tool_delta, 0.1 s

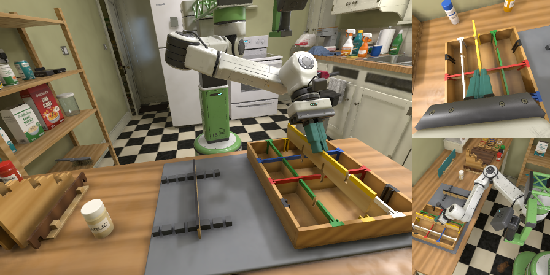R 263 269 400, 7 75 -66, -100 1 -9, 4. Base. Camera 1247, -4 47 88, 100 8 0

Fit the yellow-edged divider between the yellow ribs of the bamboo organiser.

R499500502500500500496 B500500500
